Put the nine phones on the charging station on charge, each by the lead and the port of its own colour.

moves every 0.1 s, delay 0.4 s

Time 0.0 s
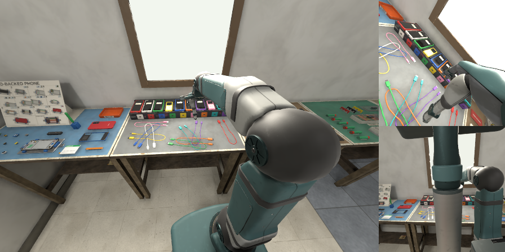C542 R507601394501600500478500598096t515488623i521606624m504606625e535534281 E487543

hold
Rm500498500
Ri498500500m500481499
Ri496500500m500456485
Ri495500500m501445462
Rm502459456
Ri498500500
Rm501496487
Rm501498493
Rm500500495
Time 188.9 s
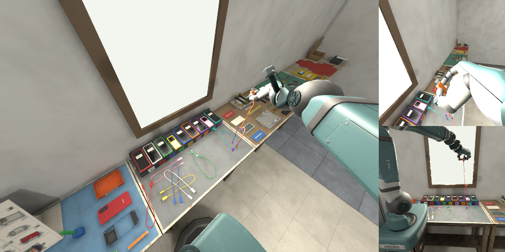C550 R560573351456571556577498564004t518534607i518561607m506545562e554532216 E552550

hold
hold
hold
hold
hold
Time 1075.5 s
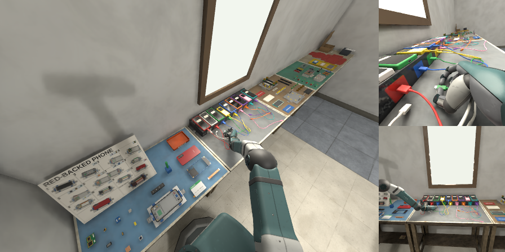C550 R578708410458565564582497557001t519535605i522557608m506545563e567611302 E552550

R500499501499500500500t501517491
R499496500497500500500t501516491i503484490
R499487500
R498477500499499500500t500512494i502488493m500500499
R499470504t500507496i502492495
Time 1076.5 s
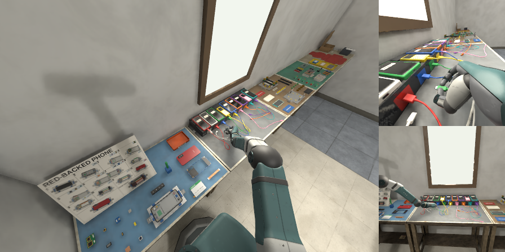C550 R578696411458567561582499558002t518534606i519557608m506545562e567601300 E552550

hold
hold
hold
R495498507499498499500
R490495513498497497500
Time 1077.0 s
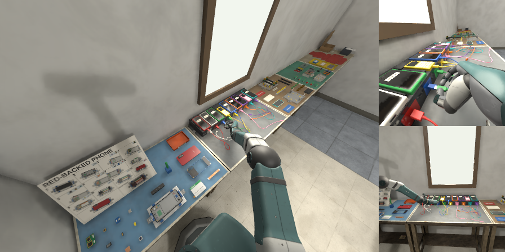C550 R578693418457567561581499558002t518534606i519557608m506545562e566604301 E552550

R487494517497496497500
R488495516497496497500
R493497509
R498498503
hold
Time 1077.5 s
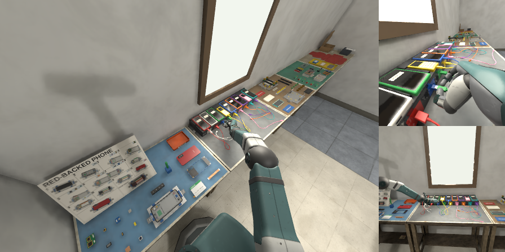C550 R574692423457570557578499562002t518534606i518557608m506545562e565607302 E552550

hold
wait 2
R499500502t501508496i502492495
R498500504
R498501504
R498500503501500500500
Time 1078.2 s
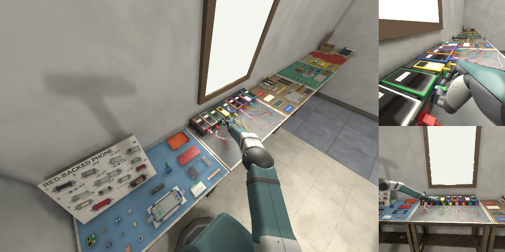C550 R572691425457571556578498563002t518534606i518557608m506545562e564609302 E552550

R499499502
R499498501
R498499501
hold
R499500501
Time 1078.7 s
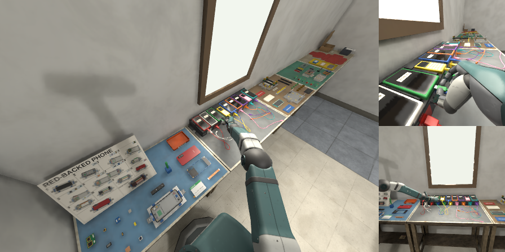C550 R572691426456570556577498563002t518534606i519557608m506545562e563611302 E552550

hold
R499500501t502509495i501490494
Rt502511494i501489493
Rt502513493i502487492
Rt502515492i503486491
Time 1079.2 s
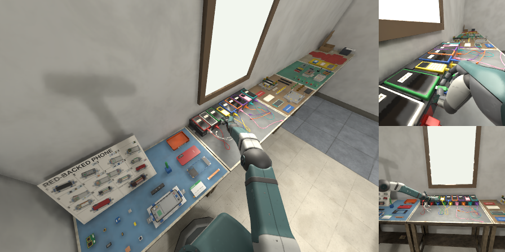C550 R571691427456570556577498563002t518534606i519557608m506545562e563612302 E552550

Rt502516491i503484490
Rt502517490i503484489
hold
Rt503517491
hold
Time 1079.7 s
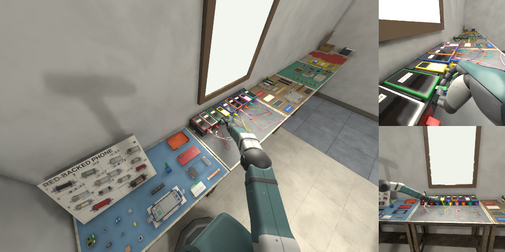C550 R571691427456570556577498563002t518535606i519557608m506545562e563612302 E552550

Rt502514492i503486491
Rt501510495i502490494
Rt501511494i502489493
Rt502513493i503487492
Rt501510495i502490494
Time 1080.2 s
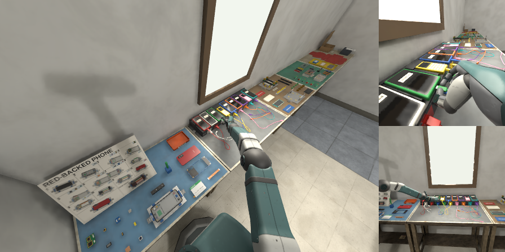C550 R571691427456570556577498563002t518534606i518557608m506545562e563612302 E552550

Rt501508496i502492496
hold
hold
Rt500509495i501491494
R500500500t501511494i501489493
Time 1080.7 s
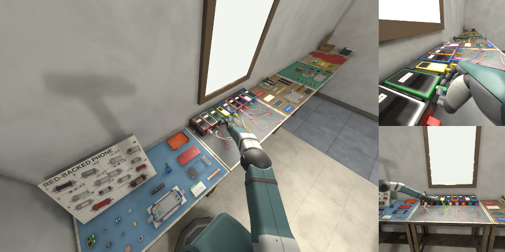C550 R571691427456570556577498563002t519534606i519557608m506545562e563612302 E552550

Rt501512494i502488493
R500500501499500500500t501511494i502489493
R499500502
R498500502
R498500502500499499500t502514493i503487492
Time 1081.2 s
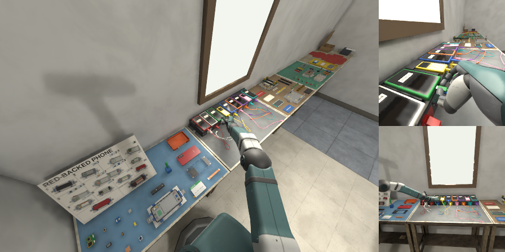C550 R571691427456570556577498563002t518534606i518557608m506545562e563612302 E552550

Rt502516491i503484490
Rt503519489i504482488
Rt503521487i504481486
Rt503523485i504478484
R498500501
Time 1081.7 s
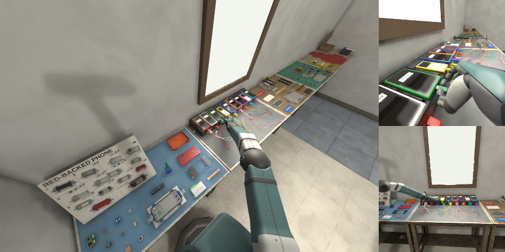C550 R571691427456571555577498564002t518534606i518557608m506545562e563613302 E552550

R499500502
R498500502t504523485
R498500503500500501500
R497500503
hold
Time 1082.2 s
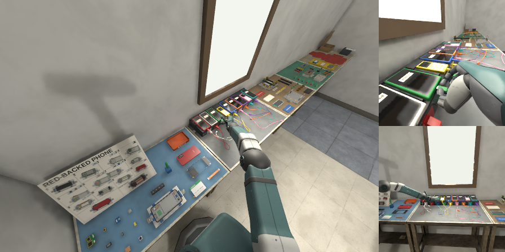C550 R570691428456571555577498564002t517535606i519557609m506545562e563613303 E552550

R497500503
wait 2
R499500501501500499500t505524483i505477481
R500500500t504520488i504481486
Rt501507496i501493496
R500500500t500499500i500501500
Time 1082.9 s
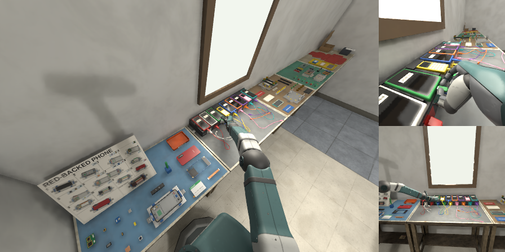C550 R570691428455571555577499564001t517535606i519557609m506545562e562614303 E552550

R501500500t500496500i500503500
Rt500494500i500505500
Rt500491500i499510499m500499505
Rt500496500i499507499m500498507
R500500499i499503499m500499508
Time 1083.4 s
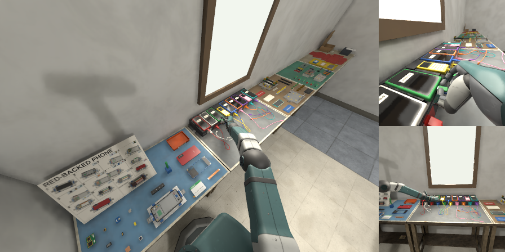C550 R570691428456571555577498564003t517534606i519558609m506545562e563613302 E552550

Rt500501501m500500506
Rm500500505
hold
hold
R504501496501501500500
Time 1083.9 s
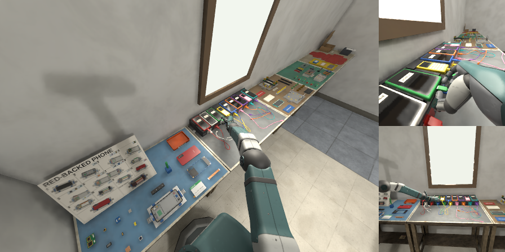C550 R571691427456571555577498564013t517527606i517566608m506544571e563613302 E552550

R507503491
R509504488500502500500
R509504488
R506502493m500500501
hold
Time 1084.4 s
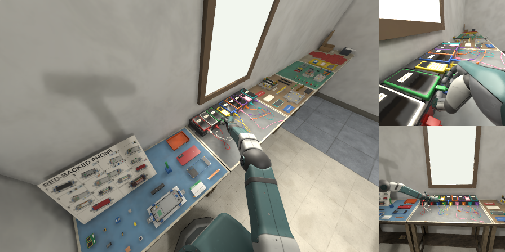C550 R572692426456570556577497563012t517528607i517566608m506543574e564611302 E552550

hold
Rt501505499i501495500
hold
Ri500495500
Rt500502500i500495500
Ri500495500
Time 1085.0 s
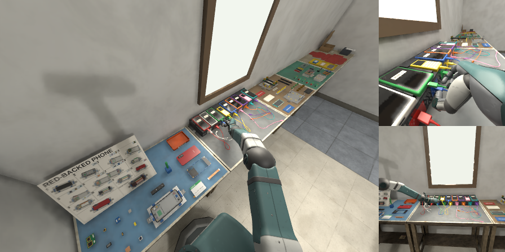C550 R574693423457570557578498562011t517529607i518565608m506543574e565608302 E552550

Rt500501500
Rt500503500
Rt500503500i500499500
Rt500499500
Rt500501499i501497499m500500499
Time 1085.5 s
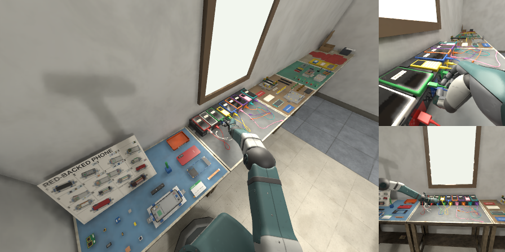C550 R574693423457570557578498562002t518534606i518557608m506543574e565608302 E552550

Rt500502500i500499500m500501500
Rt500501500i500498499m500500499
Rt500503499i500496498m500500497
Rt500499500i500499500m500500501
Rt500502499i500498499m499500500
Rt500500501i500502501m500500502
